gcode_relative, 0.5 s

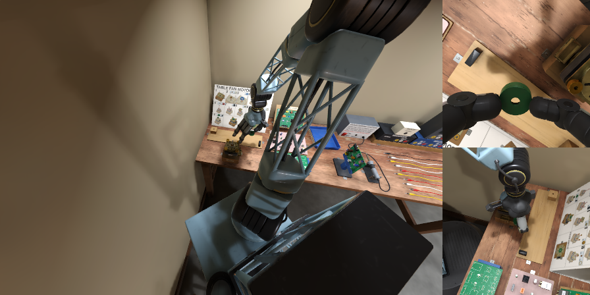R 458 -299 169, 0 -1 -100, 8 100 -1, 27, tips 0 -27 158, 30 95 176, 0 23 160, -30 103 173. Base. Camera 5 167 835, 53 -29 -80, -49 -87 0

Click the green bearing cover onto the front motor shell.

G91 G1 X7.7 Y110.4 Z26.4 A0.4 B-0.1 C-1.1 S12.5
M100 (index) 0.0 -1.0 1.1
M100 (ring) 0.0 -1.4 0.3
